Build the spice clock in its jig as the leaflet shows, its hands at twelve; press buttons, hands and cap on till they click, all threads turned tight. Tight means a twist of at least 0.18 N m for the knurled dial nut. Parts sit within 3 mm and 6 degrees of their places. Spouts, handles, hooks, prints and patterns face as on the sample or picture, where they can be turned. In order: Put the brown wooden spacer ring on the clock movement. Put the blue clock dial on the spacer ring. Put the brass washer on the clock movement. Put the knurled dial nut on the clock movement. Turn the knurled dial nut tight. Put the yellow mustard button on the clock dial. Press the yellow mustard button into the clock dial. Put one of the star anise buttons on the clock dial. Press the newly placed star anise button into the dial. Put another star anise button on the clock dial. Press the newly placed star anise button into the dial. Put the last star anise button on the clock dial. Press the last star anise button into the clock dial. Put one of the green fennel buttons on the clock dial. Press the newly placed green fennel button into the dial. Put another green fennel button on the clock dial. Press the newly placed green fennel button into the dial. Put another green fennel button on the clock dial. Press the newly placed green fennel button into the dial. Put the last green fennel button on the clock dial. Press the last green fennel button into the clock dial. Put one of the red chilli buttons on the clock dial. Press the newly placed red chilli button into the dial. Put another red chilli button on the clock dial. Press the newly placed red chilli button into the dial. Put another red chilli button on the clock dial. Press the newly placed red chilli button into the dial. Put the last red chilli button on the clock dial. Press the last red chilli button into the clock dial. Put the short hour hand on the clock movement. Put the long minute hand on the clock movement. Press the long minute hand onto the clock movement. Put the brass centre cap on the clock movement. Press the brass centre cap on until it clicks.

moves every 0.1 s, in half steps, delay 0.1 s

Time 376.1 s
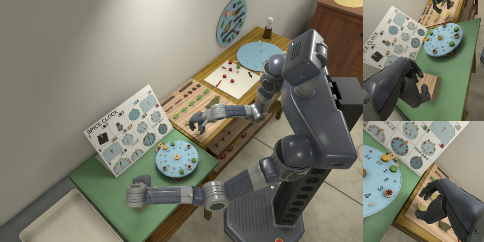C552 R500801479500600499422500562033t515523625i524571625m506571625r490541566l478539559e581792491 L442785384500600500505500400009t517470606i518436608m507456574r490460566l479461560e512756364

R548506596
R550508596
R552508597
R551508599
R549506597
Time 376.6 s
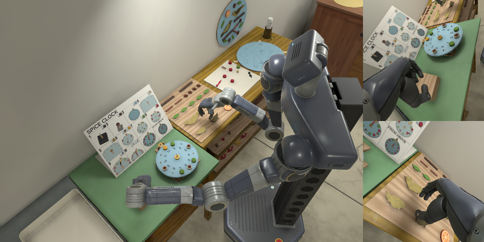C552 R513803505500600500422500562033t515523625i524571625m506571625r490541566l478539559e596791464 L442785384500600500505500400009t517470606i518436608m507456574r490460566l479461560e512756363

R549506594
R549506594
R550506596
R550506596
R549506594
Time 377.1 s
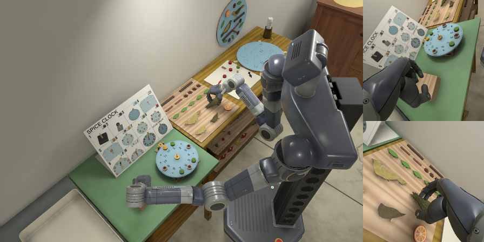C552 R526805532500600500422500562033t515523625i524571625m506571625r490541566l478539559e590792467 L442785384500600500505500400009t517470606i518436608m507456574r490460566l479461560e512756363

R549506594
R549506594
R549506594
R549506594e504496572
R549506594
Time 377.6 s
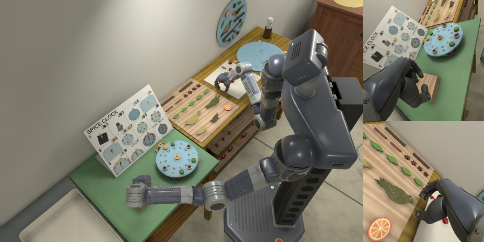C552 R539807558500600500422500562033t515523625i524571625m506571625r490541566l478539559e587793483 L442785384500600500505500400009t517470606i518436608m507456574r490460566l479461560e512756364

R550506596
R548504593
R548504593
R550504593
R550504593e501470569
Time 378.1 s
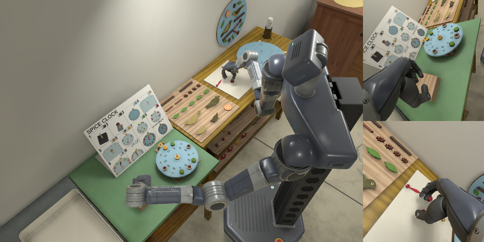C552 R553808585500600500422500562033t515523625i524571625m506571625r490541566l478539559e589789504 L442785384500600500505500400009t517470606i518436608m507456574r490460566l479461560e512756364

R549504594
R548506593
R549506592
R546504586
R538502571
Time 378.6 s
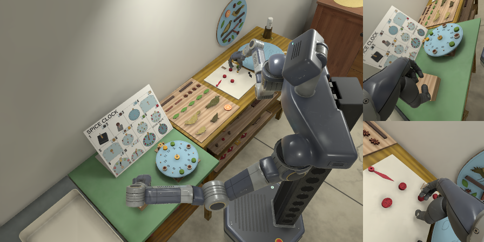C552 R566810611500600499422500562033t515523625i524571625m506571625r490541566l478539559e591778524 L442785385500600500505500400009t517470606i518436608m507456574r490460566l479461560e512756364

R529502551
R517502526
hold
hold
hold
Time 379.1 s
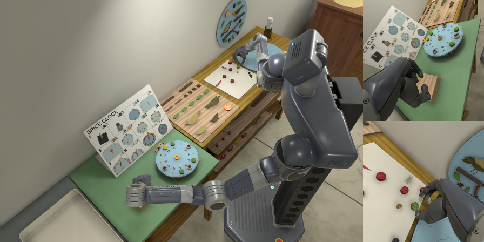C552 R572811624500600500422500562033t515523625i524571625m506571625r490541566l478539559e593768534 L442785385500600500505500400009t517470606i518436608m507456574r490460566l479461560e512756363

hold
R501498499
hold
R501496496
hold
hold
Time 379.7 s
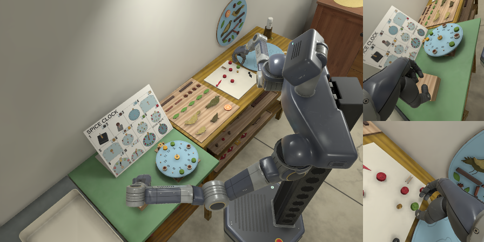C552 R572811623500600500422500562033t515523625i524571625m506571625r490541566l478539559e593769534 L442785385500600500505500400009t517470606i518436608m507456574r490460566l479461560e512756364

hold
R503516497
R504534496
R503536494
R501526496
R501516499
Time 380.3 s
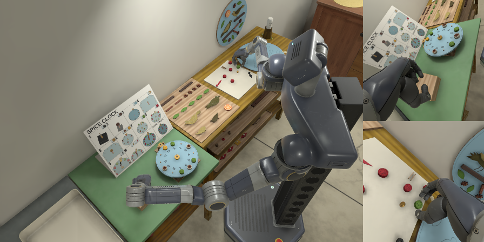C552 R573817623500600500422500562033t515523625i524571625m506571625r490541566l478539559e593770533 L442785385500600500505500400009t517470606i518436608m507456574r490460566l479461560e512756364

R501508499
hold
hold
Rt500505500i500496500m500495500
Rt500512500i500488500m500488500
Rt500506499i500498500m500498499
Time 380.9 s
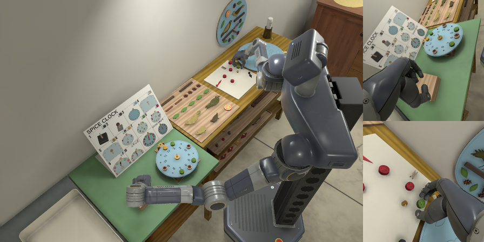C552 R573819623500600500422500562032t515523625i524570625m506570626r490541566l478539559e593770533 L442785384500600500505500400009t517470606i518436608m507456574r490460566l479461560e512756364

Rt501512497i499495499m500496498r500500498l501501498
Rt501516495i499494498m500493497r500500497
Rl501501497
R500492497t500512497i499493498r500500497
R497470489r500500497l500500498
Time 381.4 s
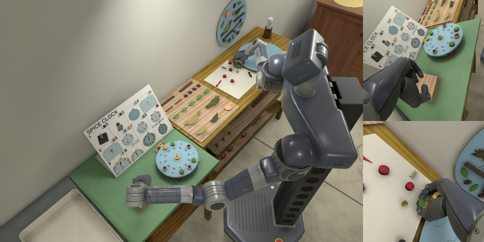C552 R572819623500600500422500562017t516532624i524563625m507564625r490541563l479540557e593770533 L442785385500600500505500400009t517470606i518436608m507456574r490460566l479461560e512756364

R488450478t501513496l500500498
R468452449r500500497l500500498
R449468423
R438482410r500501497l500501498
R438490408
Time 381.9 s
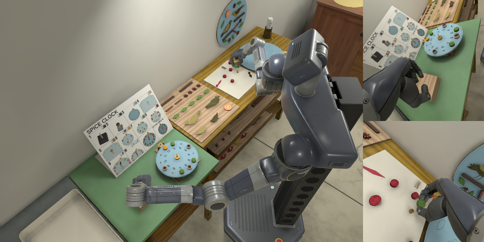C552 R565810613500600501422500562017t515532624i524563625m507564625r490540559l479540554e591778525 L442785384500600500505500400009t517470606i518436608m507456574r490460566l479461560e512756363

R438494408e489540433
R440494409m499493497r500501498l500501498e492534435
R440494409e489528435
R438496408e489524438
R438496408
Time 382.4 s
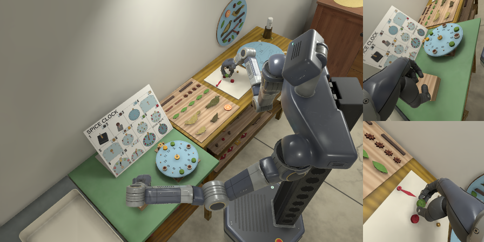C552 R548808588500600501422500563017t515532624i524563625m506563625r490542556l478542551e587788506 L442785384500600500505500400009t517470606i518436608m507456574r490460566l479461560e512756364

R438494410
R438494410
R440494409
R440494409
R438496410
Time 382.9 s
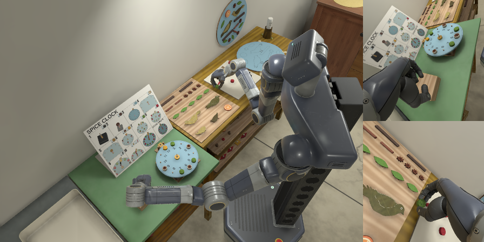C552 R530807562500600500422500562016t515532624i524563625m506563625r490542556l478542551e585793490 L442785384500600500505500400009t517470606i518436608m507456574r490460566l479461560e512756364

R438496410
R438494410
R438494410
R438496410
R440496409
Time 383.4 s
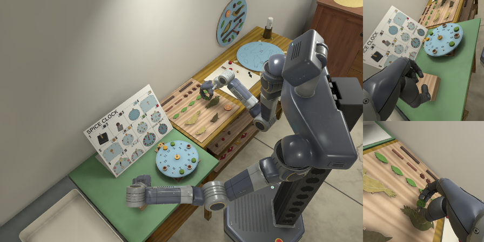C552 R513806538500600500422500562016t515532624i524563625m506563625r490542556l478542551e587793482 L442785384500600500505500400009t517470606i518436608m507456574r490460566l479461560e512756364

R440494409
R438494410
R438496410
R438494410e457490547
R438494410499500501500e444486549
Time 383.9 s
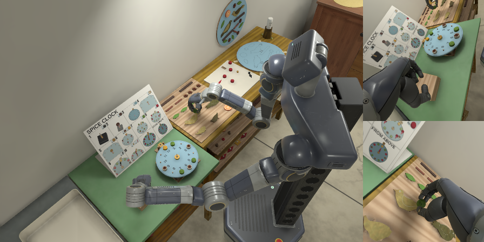C552 R495805512500600501422500562016t515532624i524563625m506563625r490542556l478542551e583793487 L442785384500600500505500400009t517470606i518436608m507456574r490460566l479461560e512756364

R440494412e431484542
R438494410e422480531
R438494410e414474519
R440494409e412468506
R441494410
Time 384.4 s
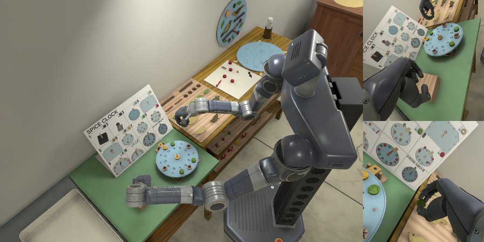C552 R477803488500600500422500562016t515532624i524563625m506563625r490542556l478542551e564788497 L442785384500600500505500400009t517470606i518436608m507456574r490460566l479461560e512756364

R440494412t500512496r499501500
R438494410
R438494410
R440496412
R444500416
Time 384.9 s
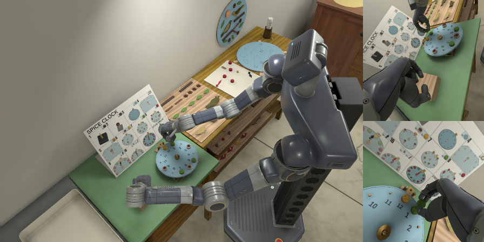C552 R460802463500600500422500563016t515532624i524563625m506563625r490543556l478542551e541777490 L442785384500600500505500400009t517470606i518436608m507456574r490460566l479461560e512756364

R458512437
R476522461
R491516483
hold
R502498504
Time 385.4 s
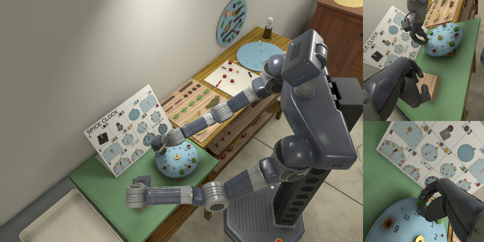C552 R449806447500600500422500562016t515532624i524563625m506563625r490543556l478542551e531770480 L442786384500600500505500400009t517470606i518436608m507456574r490460566l479461560e512756363

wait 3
R503500503
hold
hold
R503498503
hold
hold
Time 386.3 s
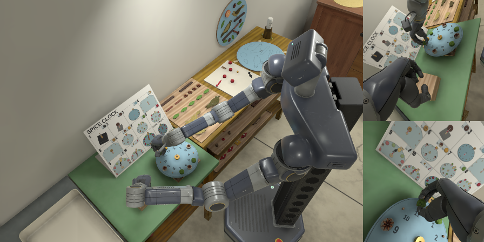C552 R449806448500600500422500562016t515532624i524563625m506563625r490543556l478542551e531770480 L442785384500600500505500400009t517470606i518436608m507456574r490460566l479461560e512756363

R501506501
R501512499
R501514499
R501512501
R503510503
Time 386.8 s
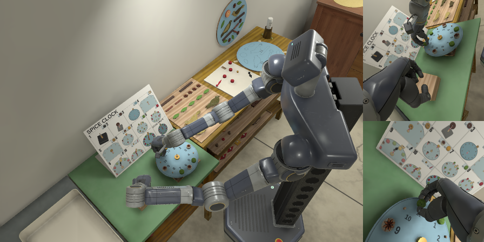C552 R449808448500600500422500562016t515532624i524563625m506563625r490543556l478542551e532770480 L442785384500600500505500400009t517470606i518436608m507456574r490460566l479461560e512756364

R503508503t500509498i499496499m500495498
Rt500503499i500499499m500498499
Rt500499500i500501500m500501500
R503498500500500500500t500498500i500502500m500502500
Rt500497500i500503500m500503500
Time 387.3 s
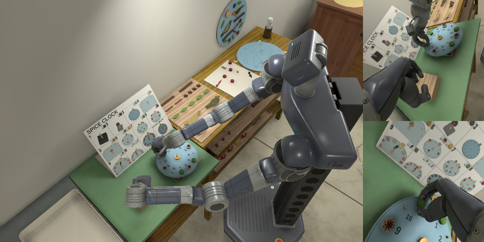C552 R449810448500600500422500562019t515530624i524564625m506565625r490543556l478542551e532771480 L442785384500600500505500400009t517470606i518436608m507456574r490460566l479461560e512756363

Ri500503500m500503500
R501498501
Rt500498500r500500503l500499503
R501496501i500501500r500499504
R501490501t500498500r501497505l501498506e492492503
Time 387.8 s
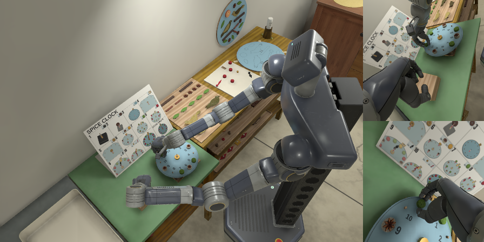C552 R449810448500600500422500562025t515527624i524567625m506568625r490543558l478541552e532771480 L442785384500600500505500400009t517470606i518436608m507456574r490460566l479461560e512756363

R501484501r500498505l500499503
R499478504m501501500r500500504l500500503
R493478510r500501503l500500502
R485486519r500500502
R478500523r500500502
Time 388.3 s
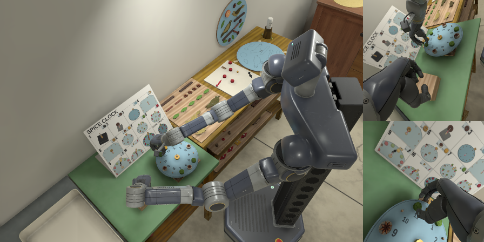C552 R448805449500600500422500562028t514526624i524568625m507569625r490541564l478540558e530769481 L442785384500600500505500400009t517470606i518436608m507456574r490460566l479461560e512756364

R485514516l501500501
R496520507r500500501
R503524503
R504530504l500499501
R504530504t502501501
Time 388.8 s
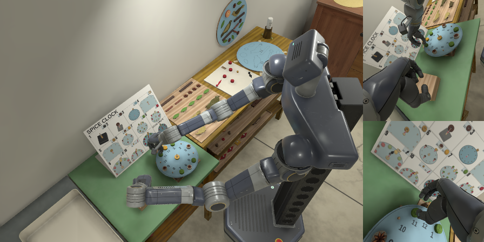C552 R445807451499600499422500562029t513525624i524568625m507569625r490541566l479540559e530768481 L443785384500600500505500400009t517470606i518436608m507456574r490460566l479461560e512756364

hold
Rt503500501
Rt504500501
R506526503
R506510503t505501501
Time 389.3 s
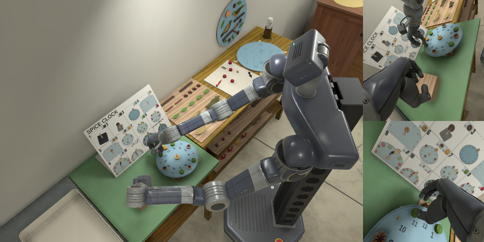C552 R444807452500600499422501562029t513525624i524568625m507569625r490541566l478539560e529768481 L443785384500600500505500400009t517470606i518436608m507456574r490460566l479461560e512756364

R507490507t505498501i500503500m500502500
R518474519t504497501
R533466536t500498500
R553476557t498499500
R567492575e553540555
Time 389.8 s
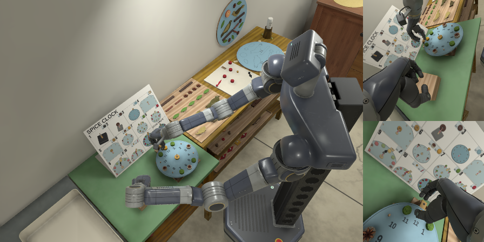C552 R449802457500600500422500562033t517523625i524571625m507571625r490541566l478539560e532770484 L442786384500600500505500400009t517470606i518436608m507456574r490460566l479461560e512756364

R571502585
R568506585
R570508584
R570506584
R570504584
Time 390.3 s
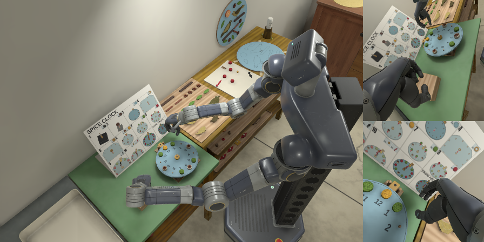C552 R468803480500600500422500562033t516523625i524571625m507571625r490541566l478539560e551783496 L442785384500600500505500400009t517470606i518436608m507456574r490460566l479461560e512756364

R570506584
R571506582
R570506584
R568506582
R570506581
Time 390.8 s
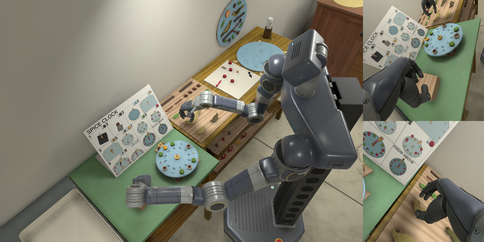C552 R487804503500600500422500562033t516523625i524571625m507571625r490541566l478539560e575791493 L442785384500600500505500400009t517470606i518436608m507456574r490460566l479461560e512756364

R571506582
R570506584
R570506584
R568506582
R568506582
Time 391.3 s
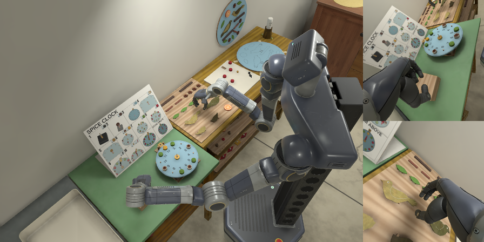C552 R506806526500600500422500562033t516523625i524571625m507571625r490541566l478539560e588793481 L442785384500600500505500400009t517470606i518436608m507456574r490460566l479461560e512756364

R571506582
R571506582
R570506584
R570504584
R570504584
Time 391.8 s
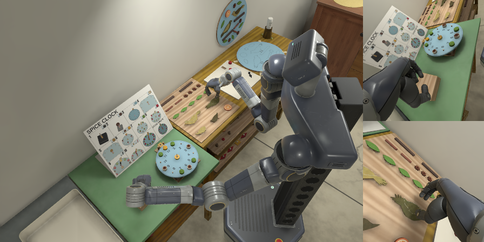C552 R525808549500600500422500562033t516523625i524571625m507571625r490541566l478539560e587793479 L442785384500600500505500400009t517470606i518436608m507456574r490460566l479461560e512756364

R570506581e499498543
R570506581
R571506582501502499500
R568504582
R568504579
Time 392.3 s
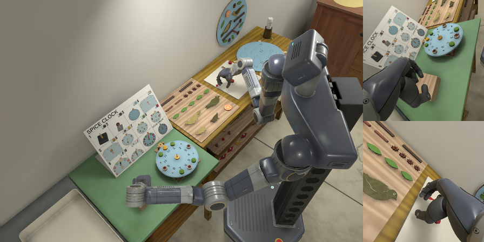C552 R544810572500600500422500563033t516523625i524571625m507571625r490541566l478539560e586792491 L442785384500600500505500400009t517470606i518436608m507456574r490460566l479461560e512756364

R565504577
R555504564
R541502547
R522500523
hold
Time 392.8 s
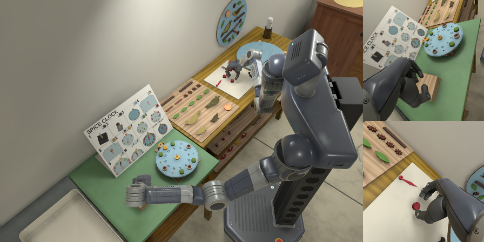C552 R559811589500600500422500563033t516523625i524571625m507571625r490541566l478539560e588789505 L442785385500600500505500400009t517470606i518436608m507456574r490460566l479461560e512756364

hold
hold
R501498499
hold
R503498497
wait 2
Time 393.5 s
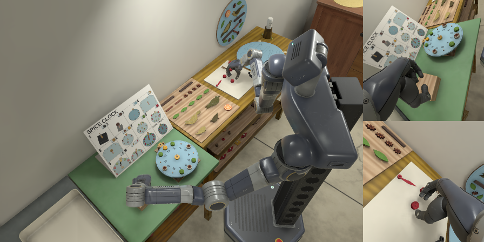C552 R559811589500600500422500563033t516523625i524571625m507571625r490541566l478539560e588788505 L442785384500600500505500400009t517470606i518436608m507456574r490460566l479461560e512756364

hold
R500516497
R499532499499498501500
R499536499
R501528499
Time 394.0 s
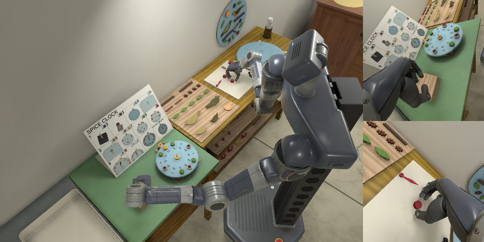C552 R559815589500600500422500562033t516523625i524571625m507571625r490541566l478539560e588789504 L442785384500600500505500400009t517470606i518436608m507456574r490460566l479461560e512756364

R501518499
R501508499
hold
Rt499500499
Rt499506499i500497500m500496500
Rt499511500i500489501m500489501
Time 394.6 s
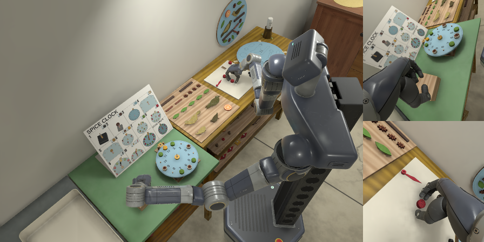C552 R559819589500600500422500562033t515523624i524571625m507571625r490541566l478539560e588789503 L442785384500600500505500400009t517470606i518436608m507456574r490460566l479461560e512756364

Rt500510500m500489500
Rt500502500i499499500m500498500
Rt501507497i499500498m499497497r500500498l501500498
Rt501513496i499497498m499495497r500500497
R500496497t501509498i500497499m500496498l501501497
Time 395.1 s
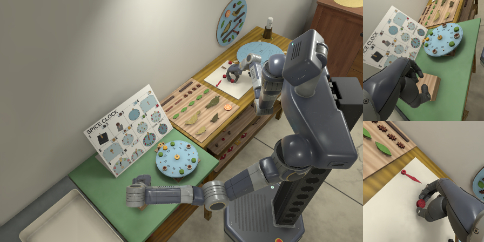C552 R559819589500600500422500562018t515531624i523564625m506564625r490541565l479539559e588789503 L442785384500600500505500400009t517470606i518436608m507456574r490460566l479461560e512756364

R492478485i500496499m500495498r500500497
R482462470500502500500t500507498r500500497l501500497
R465466443r500500497l500500498
R452478420500504500500r500500497l500500498
R446486412t500508497r500500497l500500498
